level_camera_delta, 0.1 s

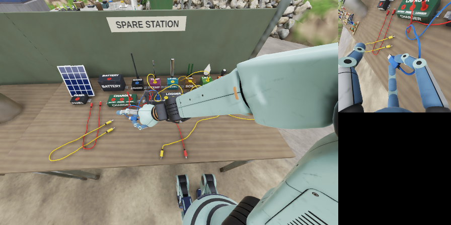R -160 447 284, -75 62 23, 65 75 8, 54, tips 0 -78 147, 14 0 145, -13 0 144. Base. Head -3 54. Camera 582, 0 81 58, 100 0 0

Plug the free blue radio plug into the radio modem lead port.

R491465533520481496485t500500500i481499491m519499490 B500500500 E500499
